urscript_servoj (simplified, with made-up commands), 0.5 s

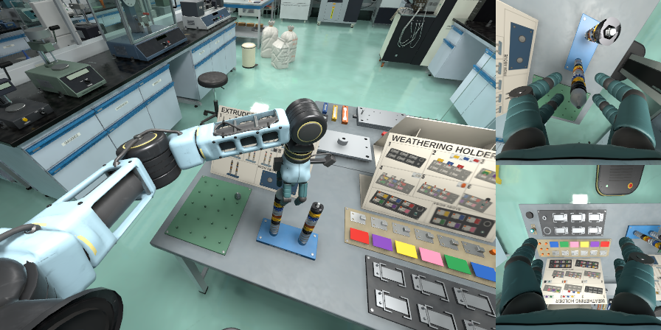R joints 17 112 2 107 -63 101 107, 359 -427 432, 0 0 -100, 0 100 0, 112, tips 19 -66 131, 19 66 131, -19 66 131, -19 -66 131. L joints 74 18 -72 89 75 -102 89, 474 28 245, 0 0 -100, -93 -37 0, 45, tips 19 31 131, 19 -31 131, -19 -31 132, -19 31 131. Torso joints 772. Base. Head 19 46. Camera 130 24 686, 66 23 -72, 32 -95 0
right: servoj([0.2919, 1.9607, 0.0386, 1.8751, -1.1013, 1.7697, 1.8714])
right: rq_move(0)
right: set_thumb([0.019, -0.066, 0.131])
right: set_index([0.019, 0.066, 0.131])
right: set_middle([-0.019, 0.066, 0.131])
right: set_ring([-0.019, -0.066, 0.131])
left: servoj([1.2992, 0.3122, -1.2589, 1.5567, 1.3064, -1.7854, 1.5507])
left: rq_move(152)
left: set_thumb([0.019, 0.031, 0.131])
left: set_index([0.019, -0.031, 0.131])
left: set_middle([-0.019, -0.031, 0.132])
left: set_ring([-0.019, 0.031, 0.131])
set_torso([0.772])
set_base([0.000, 0.000, 0.0000])
set_head([0.3287, 0.8005])

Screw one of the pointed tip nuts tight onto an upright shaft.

right: servoj([0.2950, 1.9581, 0.0342, 1.8777, -1.1036, 1.7685, 1.8724])
left: servoj([1.2384, 0.3313, -1.1751, 1.5463, 1.2382, -1.8301, 2.6994])
left: set_index([0.019, -0.030, 0.131])
set_torso([0.773])
set_base([0.000, 0.000, 0.0004])
